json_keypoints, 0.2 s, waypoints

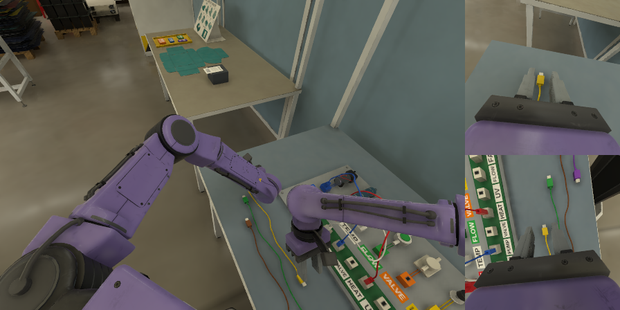R 341 -77 98, -31 -35 -89, -76 65 0, 36. L 612 239 43, 57 65 -50, 76 -65 0, 31. Base. Camera 122 36 691, 61 30 -73, 45 -89 0
{"right": {"points": [378.0, -34.6, 204.1, 362.4, -94.8, 97.8, 320.1, -58.3, 98.0]}, "left": {"points": [543.7, 160.7, 103.4, 631.1, 222.2, 43.1, 592.3, 255.8, 43.0]}, "base": [0.0, 0.0, 0.000]}

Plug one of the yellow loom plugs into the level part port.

{"right": {"points": [377.9, -34.6, 204.3, 362.3, -94.8, 97.9, 320.1, -58.2, 98.1]}, "left": {"points": [547.5, 165.9, 86.2, 633.4, 228.4, 25.9, 599.1, 258.7, 25.8]}}
